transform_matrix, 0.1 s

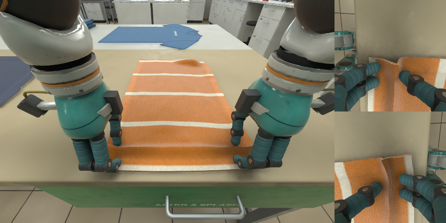R 331 -145 210, 0 0 -100, -100 -1 0, 23, tips 0 -20 146, 12 20 146, -12 20 146. L 327 105 210, 0 -1 -100, 100 0 0, 26, tips 0 21 145, 12 -22 146, -12 -23 146. Base. Head 0 43. Camera 191 0 438, 73 0 -68, 0 -100 0
right matrix: 0.007 -1.000 0.004 0.331 -1.000 -0.007 0.004 -0.145 -0.004 -0.004 -1.000 0.210; gripper: 0.023; thumb: 0.000 -0.020 0.146; index: 0.012 0.020 0.146; middle: -0.012 0.020 0.146
left matrix: -0.005 1.000 0.002 0.327 1.000 0.005 -0.007 0.105 -0.007 0.002 -1.000 0.210; gripper: 0.026; thumb: 0.000 0.021 0.145; index: 0.012 -0.022 0.146; middle: -0.012 -0.023 0.146
base: 0.000 0.000 0.000
head: -0.001 0.749

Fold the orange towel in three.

right matrix: 0.007 -1.000 0.007 0.334 -1.000 -0.007 0.002 -0.145 -0.002 -0.007 -1.000 0.207; gripper: 0.014; thumb: 0.000 -0.014 0.145; index: 0.012 0.016 0.147; middle: -0.012 0.016 0.147
left matrix: -0.004 1.000 0.002 0.329 1.000 0.004 -0.006 0.105 -0.006 0.002 -1.000 0.208; gripper: 0.018; thumb: 0.000 0.016 0.145; index: 0.012 -0.018 0.146; middle: -0.012 -0.020 0.146
